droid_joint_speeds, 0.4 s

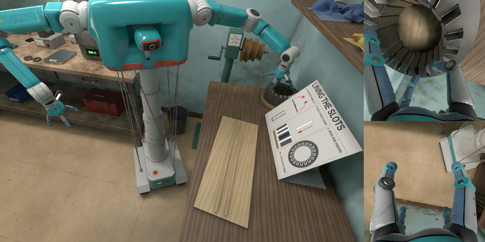R joints -11 91 -48 120 65 -52 8, 102 -485 918, -25 2 -97, 87 45 -21, 126, tips 0 -73 123, 72 0 123, 0 72 123, -72 0 123. L joints -21 79 0 72 -108 72 -79, 180 775 1002, -16 20 -97, 51 -82 -26, 33, tips 0 23 123, 96 0 108, 0 -24 123, -96 0 108. Torso joints 655. Base. Camera 933 -71 1605, -67 21 -71, 26 96 3

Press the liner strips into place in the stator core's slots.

[0.00, 0.00, 0.00, 0.00, 0.00, 0.00, 0.00, 0.00, 0.000, 0.000, 0.000, 0.000, 0.000, 0.000, 0.000, 0.000, 0.000, 0.000, 0.000, 0.000, -0.05, 0.01, 0.02, 0.02, 0.01, -0.01, 0.01, 0.74, 0.000, 0.000, 0.000, 0.000, 0.000, 0.000, 0.000, 0.000, 0.000, 0.000, 0.000, 0.000, 0.000, 0.000, 0.000, 0.000]
